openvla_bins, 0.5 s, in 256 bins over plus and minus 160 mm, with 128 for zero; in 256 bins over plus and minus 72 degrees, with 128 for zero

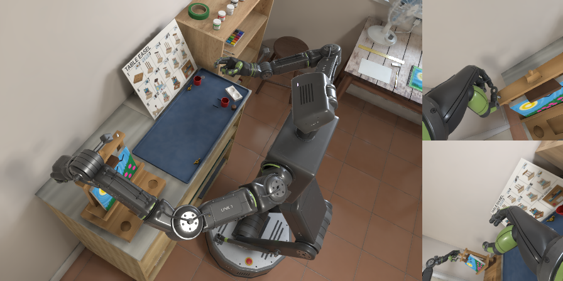R 50 -313 1378, -66 42 -62, -72 -59 36, 51, tips 15 14 124, 23 79 125, 6 79 125, -10 40 66, -21 39 60. L -417 112 986, -9 53 84, 90 41 -16, 7, tips 17 -30 107, 18 -61 108, 6 -44 67, -10 -41 60, -21 -41 54. Base. Camera 1276, 10 -53 -84

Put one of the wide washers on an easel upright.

128 128 128 128 128 128 134 128 128 128 128 128 128 128 128 128 128 128 128 128 128 128 133 131 128 128 128 128 0 128 128 128 128 128 128 128 128 128 128 128 128 128 128 128 128 128 128
